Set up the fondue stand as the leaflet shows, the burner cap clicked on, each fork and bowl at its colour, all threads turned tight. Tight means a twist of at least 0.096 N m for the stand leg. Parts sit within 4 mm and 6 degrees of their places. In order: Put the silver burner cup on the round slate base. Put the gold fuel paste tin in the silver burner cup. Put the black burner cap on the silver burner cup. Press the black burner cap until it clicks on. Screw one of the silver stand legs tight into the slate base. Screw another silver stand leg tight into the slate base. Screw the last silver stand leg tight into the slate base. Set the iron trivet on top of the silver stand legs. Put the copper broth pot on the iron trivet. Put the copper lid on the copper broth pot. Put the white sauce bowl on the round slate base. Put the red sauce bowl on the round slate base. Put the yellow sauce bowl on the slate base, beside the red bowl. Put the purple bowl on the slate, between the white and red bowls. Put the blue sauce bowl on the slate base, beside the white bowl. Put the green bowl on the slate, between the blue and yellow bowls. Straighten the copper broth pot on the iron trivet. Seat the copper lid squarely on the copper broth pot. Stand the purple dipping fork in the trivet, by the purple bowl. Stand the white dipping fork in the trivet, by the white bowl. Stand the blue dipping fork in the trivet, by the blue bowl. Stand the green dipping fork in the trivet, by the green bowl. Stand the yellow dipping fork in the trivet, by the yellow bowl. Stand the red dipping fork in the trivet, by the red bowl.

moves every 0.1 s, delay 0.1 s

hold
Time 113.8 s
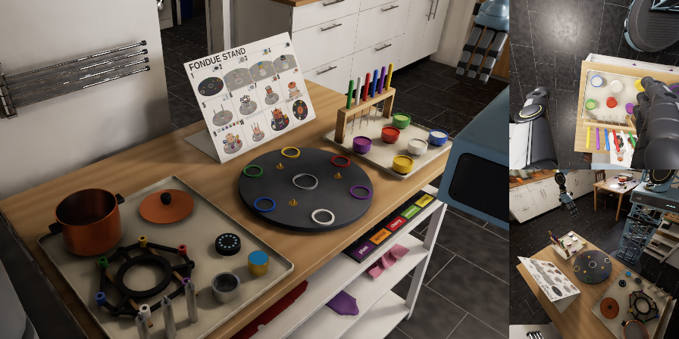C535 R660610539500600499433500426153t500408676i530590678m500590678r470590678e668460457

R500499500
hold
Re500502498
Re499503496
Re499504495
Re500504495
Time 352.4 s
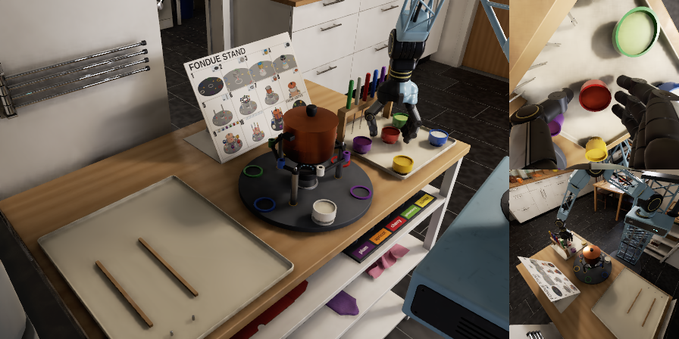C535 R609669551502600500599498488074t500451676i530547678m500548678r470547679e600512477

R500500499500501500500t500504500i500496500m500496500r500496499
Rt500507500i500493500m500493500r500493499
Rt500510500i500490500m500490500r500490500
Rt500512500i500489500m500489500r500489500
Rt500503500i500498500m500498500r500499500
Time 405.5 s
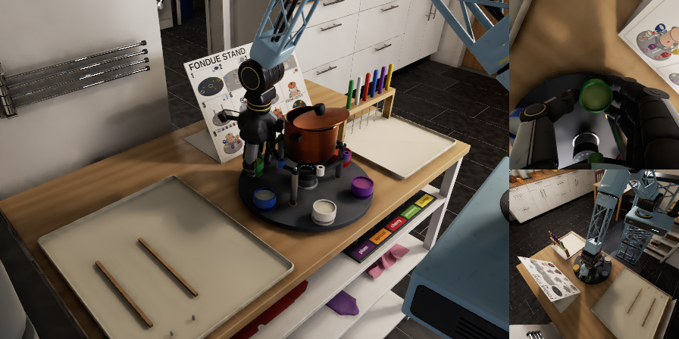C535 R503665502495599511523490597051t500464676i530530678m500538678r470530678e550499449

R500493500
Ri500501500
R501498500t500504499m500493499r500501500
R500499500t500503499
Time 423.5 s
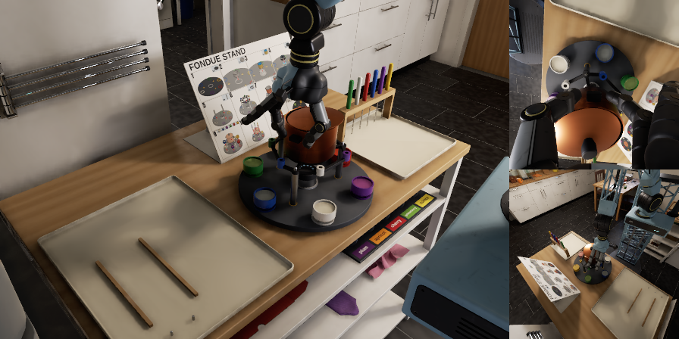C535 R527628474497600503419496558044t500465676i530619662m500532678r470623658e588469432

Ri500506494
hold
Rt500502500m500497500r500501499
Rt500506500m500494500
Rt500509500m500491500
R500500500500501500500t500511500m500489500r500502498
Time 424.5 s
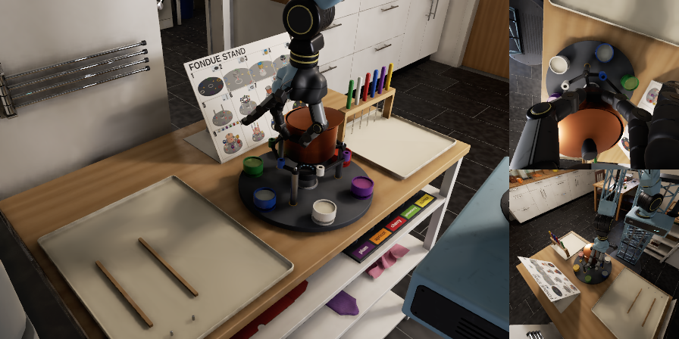C535 R527628474497600503419496558027t500473676i530620661m500523678r470622660e587469432

R499500500500502500500t500524491i500496504m500465484r500496503
R497500502500505500500t500526489i500492506m500462480r500493506
R495499504500507500500t500525490i500492506m500464482r500491506
R494499505500509500500t500523491i500492506m500466484r500492506
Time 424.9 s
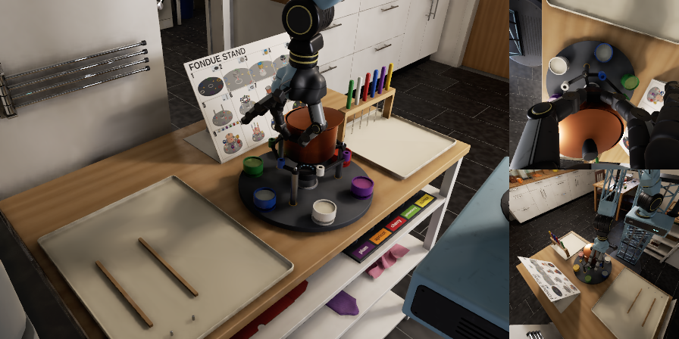C535 R526628475497600503422496562021t500476675i530617663m500520677r470617664e586469432

R495500505500510500500t500521492i500492505m500468485r500492505
R495499504500509500500t500520492i500492505m500470486r500492505
R496499504500508500500i500492505m500470487r500493504
R498500503500505500500t500519493i500492505m500471487r500493504
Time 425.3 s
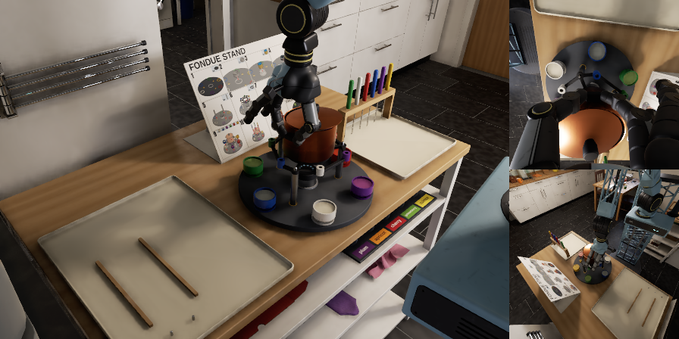C535 R524628477497600503431496572022t500476675i530608669m500520677r470606671e583470432

R499500502500503500500i500492505r500494503
Ri500492504m500472488r500494503
Rt500518493r500495502
Rr500495502
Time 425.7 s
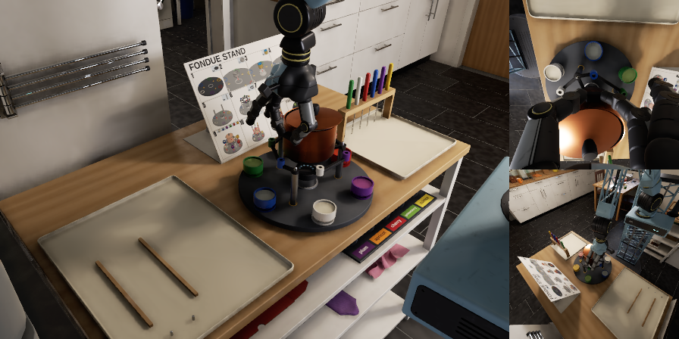C535 R523628478497600503434496575022t500476675i530598675m500521678r470599674e583470432

Ri500497501
Rm500473488
hold
Rt500512496m500482493
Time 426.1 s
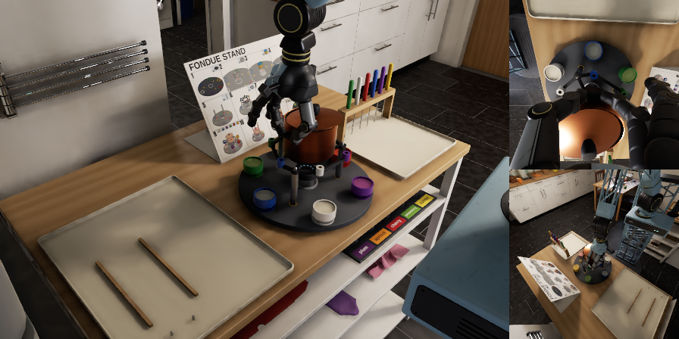C535 R523628478497600503434496575022t500476675i530595676m500521677r470596676e583470432

Rt500503499i500501500m500495499
Rt500499500m500500501
R500500500500501500500m500501500
Rt500499500
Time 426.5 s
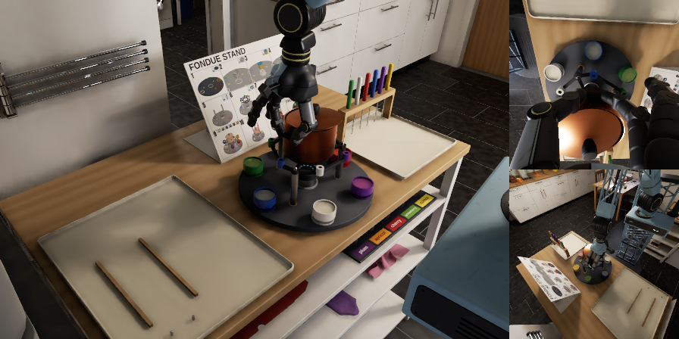C535 R523628478497600503435496576025t500474675i530596676m500523679r470595676e583470432

Rt500499500m500500499
R500497500t500496500m500503499
R500487500t500491500i500512494m500509500r500512494
R501477500500499500500t500490500i500517490m500511500r500517491
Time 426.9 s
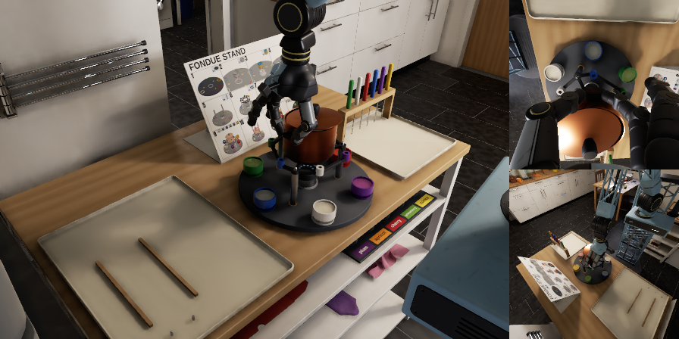C535 R523626478497600503435496576032t500471676i530598675m500526678r470597675e584469430

R505469503499499499500t500493500i500517490m500508500r500517490
R510465509498500498500t500497500i500515490r500516489e519489489
R519464518496500497500i500513490m500501500r500513490
R527468524495500496500i500510492r500510492
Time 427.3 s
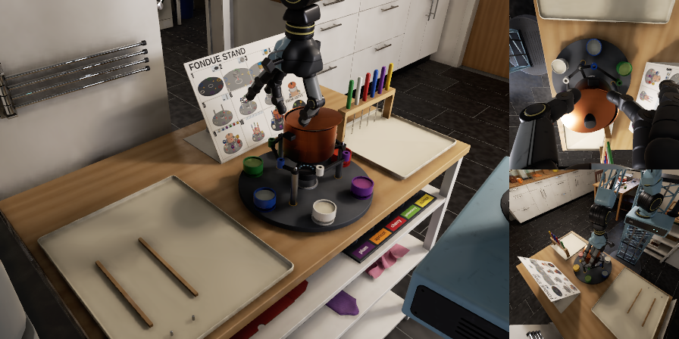C535 R528611481500600501434499575046t500464676i530619662m500533678r470618662e591464425

R527478525495500496500r500506495
R522489521496500496500i500505496
R514500514497500497500
R507507507498500498500
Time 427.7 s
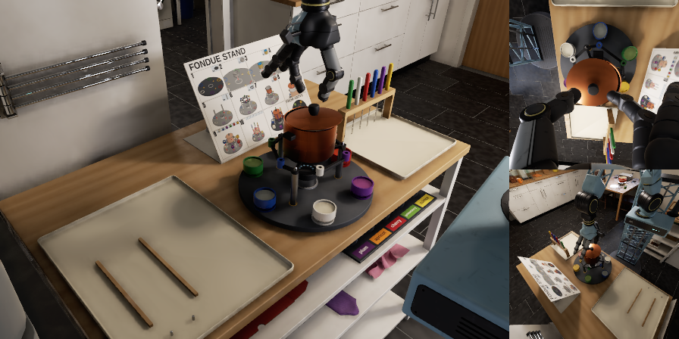C535 R537605490504600494434507575046t500464676i530624658m500534678r470624657e595465428

R502508502
R500505500
hold
hold
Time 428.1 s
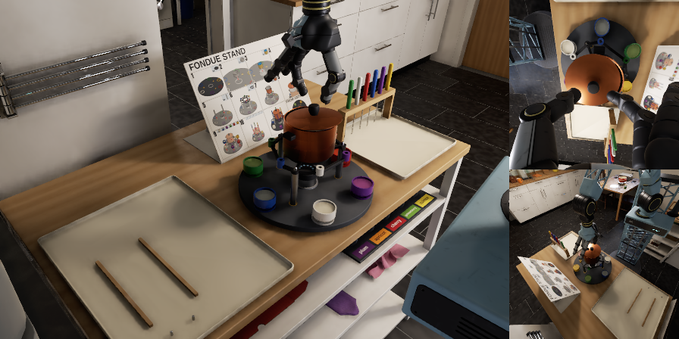C535 R538608491505600494434508575046t500464676i530623658m500534678r470624657e595466430

hold
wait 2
R501507499
R501515498
R501518499
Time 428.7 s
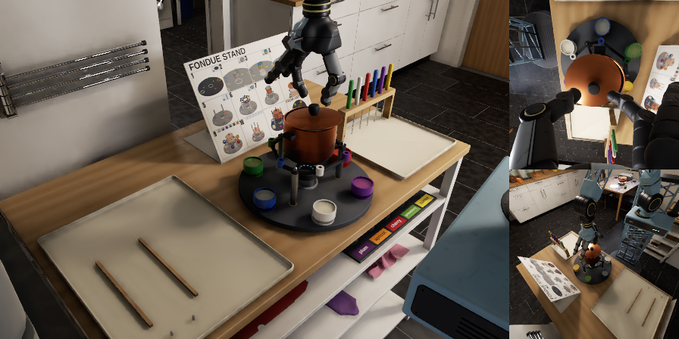C535 R538611490505600494434508575046t500464676i530623658m500534678r470624657e594467431

R501516499
R501510499
R501506499
hold
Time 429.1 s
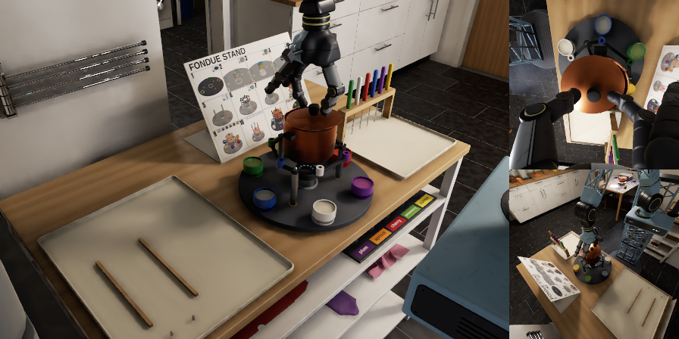C535 R539616490505600494434508575046t500464676i530623658m500534678r470624657e593468433

hold
hold
Rt500503500m500497500
Rt500507500m500494500
Rt500510500m500490500
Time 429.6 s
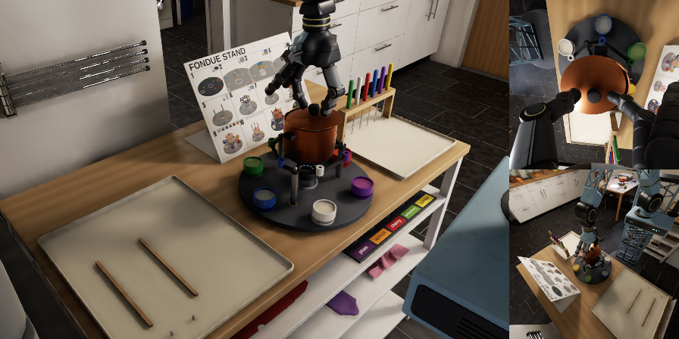C535 R539616490505600494434508575042t500466676i530623658m500531678r470624657e593468433

R500500500500499499500t500511500m500489500
Rt500511500m500489500
Rt500506498i500500499m500490497r500498502
Rt500515494i500497502m500477490r500495505
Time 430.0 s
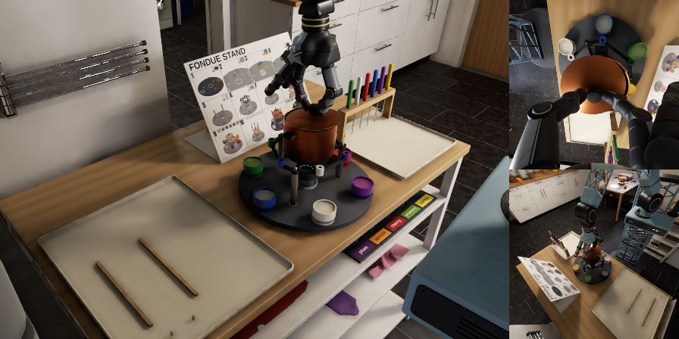C535 R539616490506600494434509574022t500476676i530623659m500521678r470624657e592469434

Rt500524489i500494505m500463481r500493506
R500495500501500501500t500526488i500493505m500462480r500492507
R500489500502501502500t500526488i500494504m500462480r500492506
R499489500504501504500t500526488i500496503r500492506
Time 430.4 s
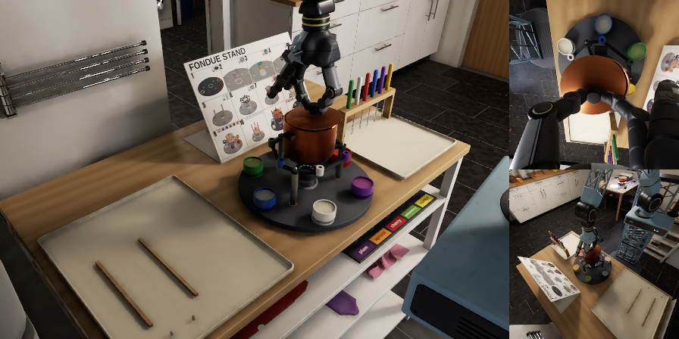C535 R539614490505600495434507575019t500478675i530610669m500519677r470616665e593467432

R498492501506500506500i500499501r500492506
R499495501506500505500r500492505
R500497500504500504500
Rr500498501
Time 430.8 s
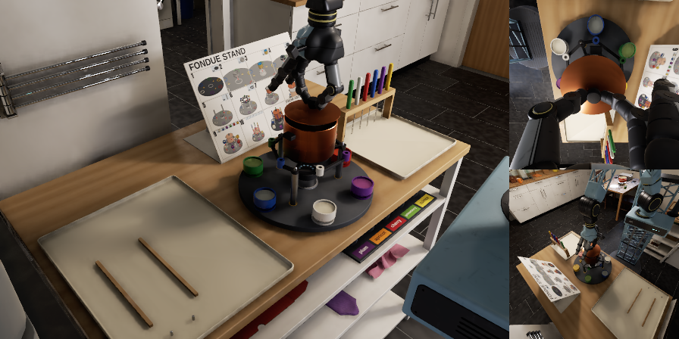C535 R538612490498600503434496575019t500478675i530608670m500519677r470606671e596464426

R500499501i500499500r500496502
Rr500495503
hold
Ri500496502r500496502
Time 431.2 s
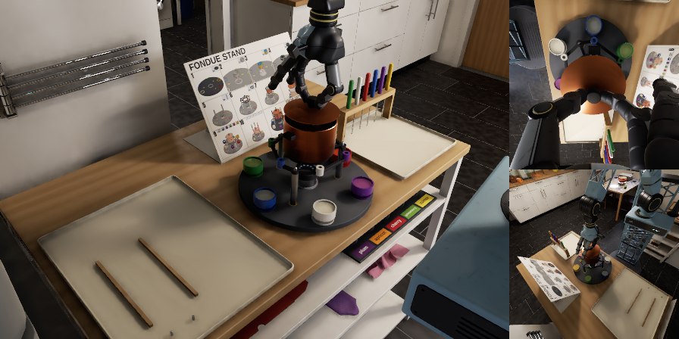C535 R538612491497600503434496575019t500478675i530607670m500519677r470602674e596464426

Ri500494504
hold
Ri500495502r500498501
R500500499i500499500r500498501
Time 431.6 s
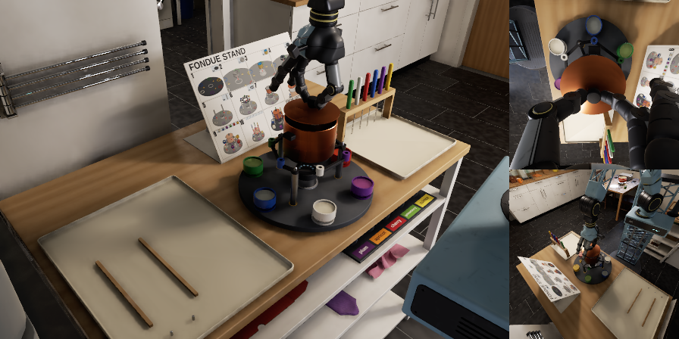C535 R538612491497600503434496575019t500478675i530601674m500519677r470599675e596464426

R500505499
R500509499i500497501
R500510499
R500509499
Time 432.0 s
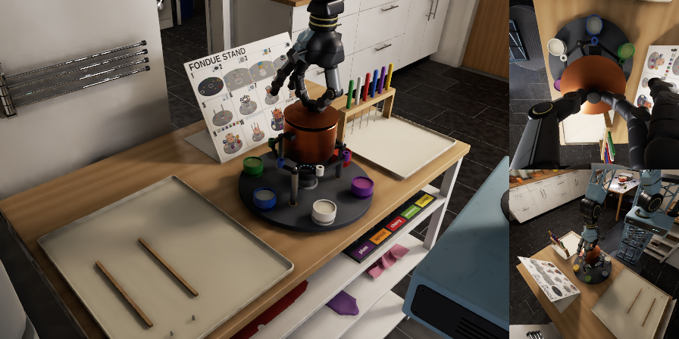C535 R538616490497600503434496575019t500478675i530598675m500519677r470598675e595465428

R500506499i500496501r500499500
R500504500
hold
Rr500498501
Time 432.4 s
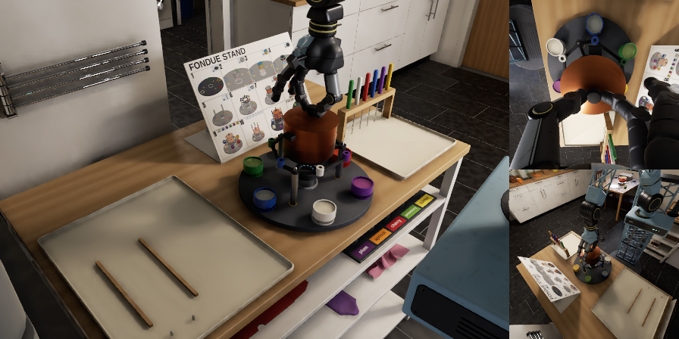C535 R538618490497600503434496575019t500478674i530594676m500520677r470596676e594466430

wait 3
R500501500t500513496m500479492
Rt500500499m500499500r500501500
Rt500499500m500501500
hold
R500501500500499500500t500499500
R500499499i500502499m500501500r500501499
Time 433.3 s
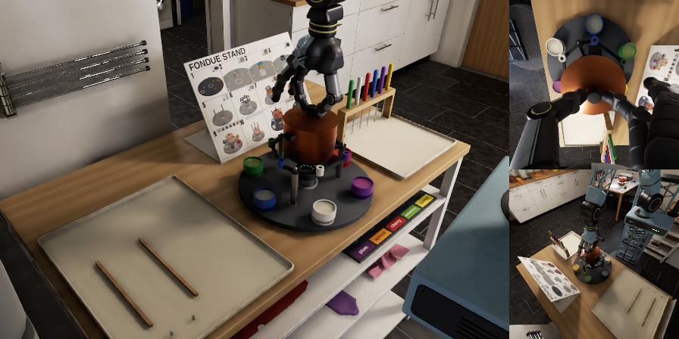C535 R538618490497600503434496575023t500476675i530594676m500522677r470596676e594466430

R500491499500500500500t500494500i500506498m500505500r500505497
R500482500500501500500t500489501i500518491m500510500r500514492
R500480500t500491501i500518490r500517490
R500484500t500495501i500516490m500505501r500516490e507496492
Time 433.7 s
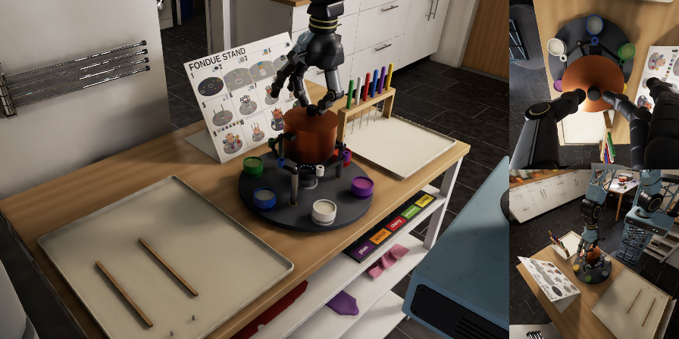C535 R538613490497600504434495575036t500470675i530605671m500528677r470604672e596464426

R500490501i500515489r500515489
R501494501r500512491
Ri500508494r500508493
Rr500504496
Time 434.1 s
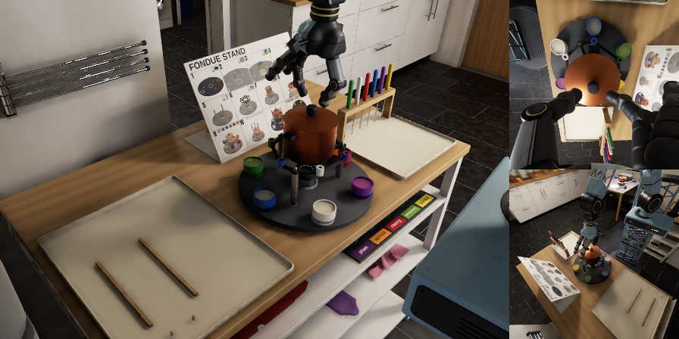C535 R538609490497600503434495575042t500467676i530622659m500532678r470621660e597463424

Rr500502498
Ri500501499
hold
hold
R507495505t500503500m500496500
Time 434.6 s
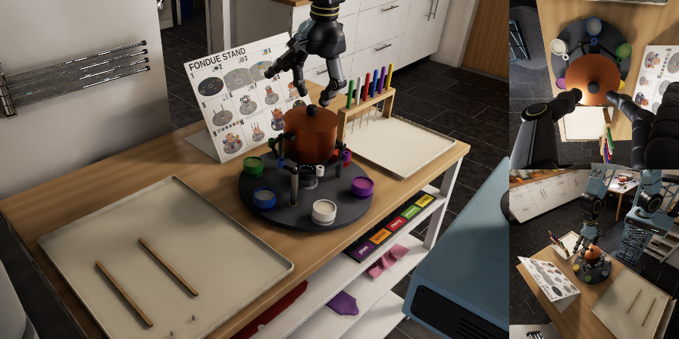C535 R538609490497600503434496575042t500467676i530623659m500531678r470624657e597463424

R516489511i500501499m500495499
R529488520t500510497i500499501m500484495r500495504
R540492527t500502500i500502498m500499500r500501500
R546495534t500505499i500501499m500493498r500499501
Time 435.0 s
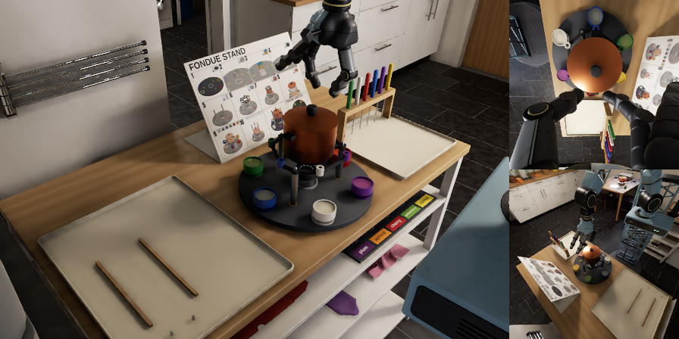C535 R550605498497600503434496575025t500473674i530622659m500521676r470622659e603462424

R548496537t500498501i500503497m500506502r500503498
R547497538t500498501
R544498540e520508517
R542500543i500504496m500503501e520511521
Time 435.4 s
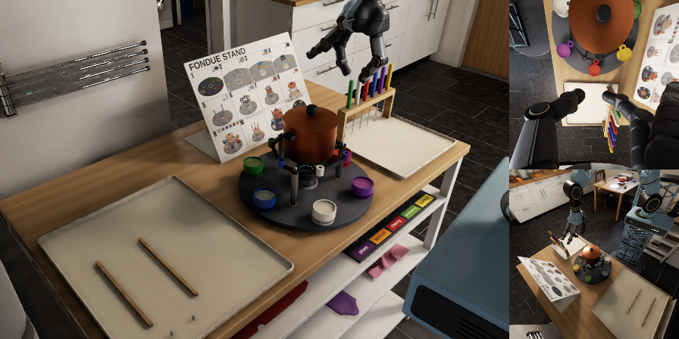C535 R570603515497600503434496575032t500471675i530622659m500526678r470625657e612465430

R540501545e518514523
R537502548e516517525
R534502549e514520527
R530504551e513523529
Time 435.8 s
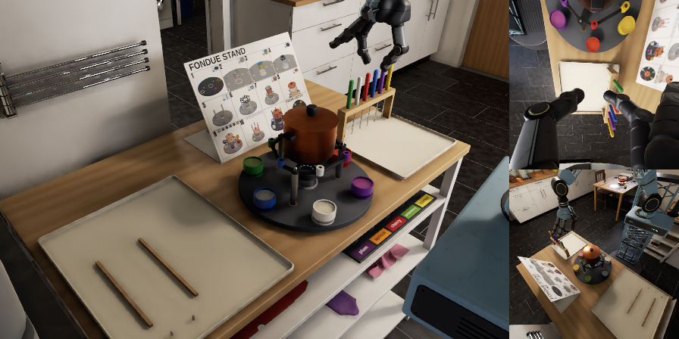C535 R587604535497600502434496575034t500471676i530622659m500527678r470625657e619473441

R527505553502500500500e511526531
R524506555e510529533
R522507555
R520511555
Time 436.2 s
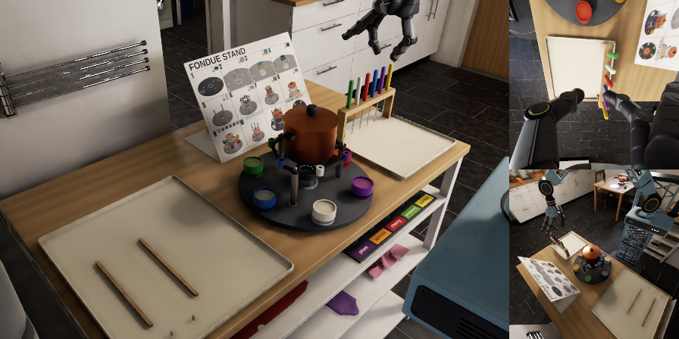C535 R598606559496600503434495575034t500471676i530622659m500527678r470625657e624486456

R517514553
R512517542
R508520529
R504520515
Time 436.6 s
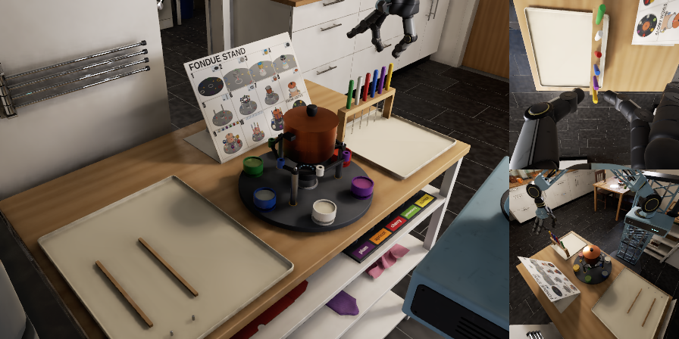C535 R604613577496600503434495575034t500471676i530622659m500527678r470625657e625502470

R500518505
R498512500
R499507499
hold
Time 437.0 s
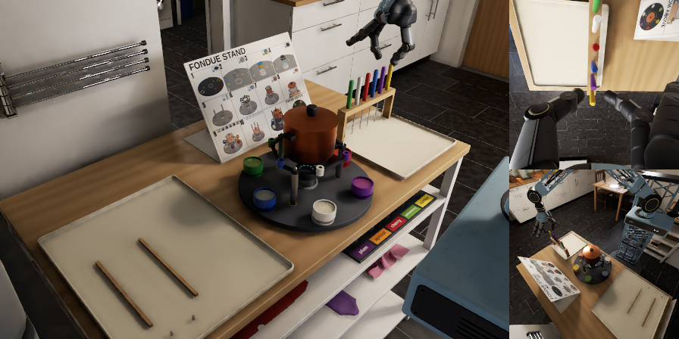C535 R605619579496600504434495575034t500471676i530622659m500527678r470625657e625505472

hold
R499499499
hold
hold
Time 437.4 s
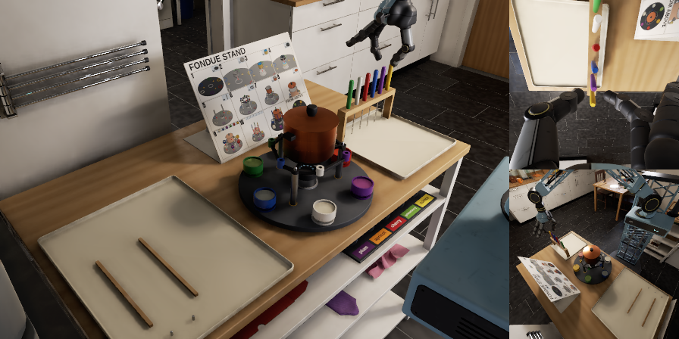C535 R605619579496600504434495575034t500471676i530622659m500527678r470625657e625505471

hold
R499509500
R499519499
R499524499
R500521499
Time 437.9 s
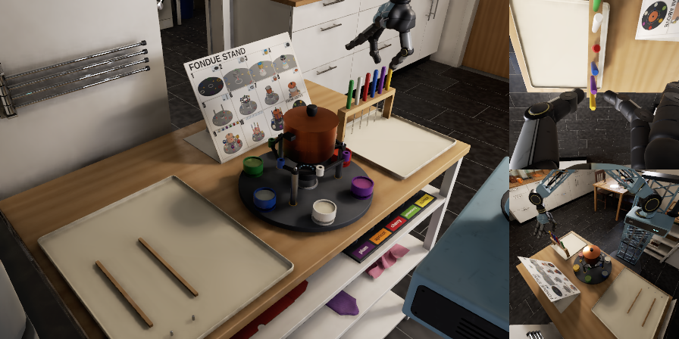C535 R604625579496600504434495575034t500471676i530622659m500527678r470625657e625508473

R500515499
R500508500
hold
hold
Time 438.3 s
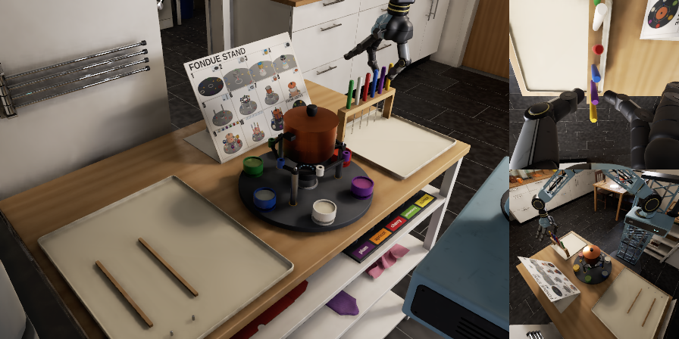C535 R604630579496600504434495575034t500471676i530622659m500527678r470625657e625510474

hold
Rt500503500i500503498m500497500
Rt500507500m500493500
Rt500510500m500490500
Rt500512500m500488500
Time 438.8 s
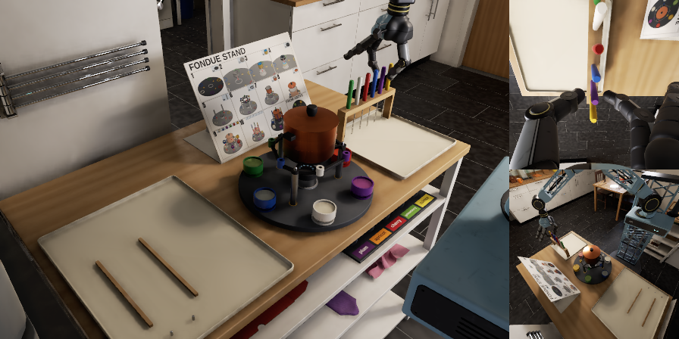C535 R604630579496600504434495575026t500474676i530624658m500524678r470625657e625510474

Rt500503499m500495498r500499501
R500500500500499500500t500511496i500495504m500482493r500497503
Rt500503499i500500501m500495498r500499500
R500499500t500512496i500496504m500483494r500497502
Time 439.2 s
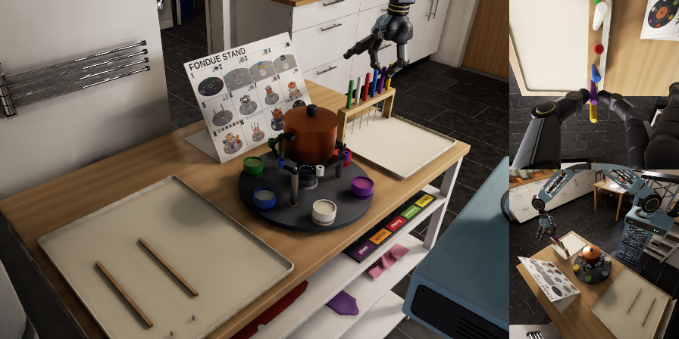C535 R604630579496600504433495574009t500481675i530622659m500514676r470624658e625510474

R500492499t500522491i500494505m500470485r500495504e503497498
R500482499500501500500t500527487m500462478r500492506e503493495
R500468500i500492506m500463479r500492506e500487492
R499456501t500524488i500492506m500464480r500492506e499483489
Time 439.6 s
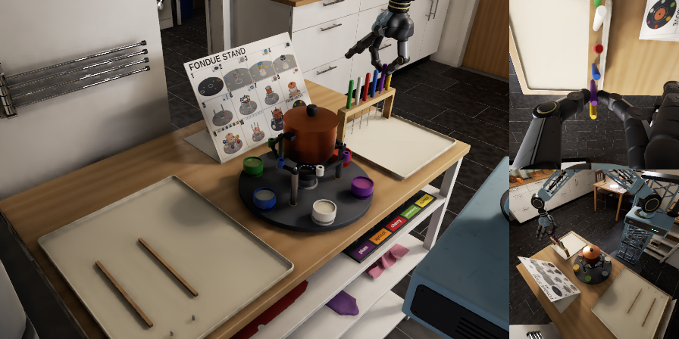C535 R604625578496600504434495575007t500484675i530617664m500514677r470617663e625506472

R499448500t500522489i500492505m500465481r500492505e499481488
R500447499i500492505m500466482r500492505
R502457493500497500500t500521490i500492505m500467483r500492505
R503470483499492500500i500492505m500468483r500492505
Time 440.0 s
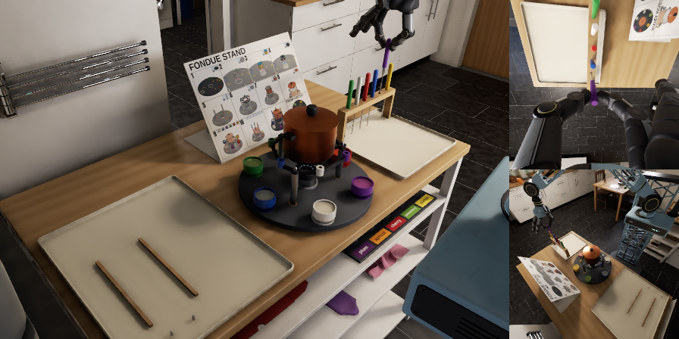C535 R604603578496600505433494574007t500484675i530608670m500514677r470608669e625497466

R507477468499485500500t500520490i500492505r500492505
R510480454500478500500m500469484r500491504
R511482444500474500500
R509485441499472500500t500520491r500495502
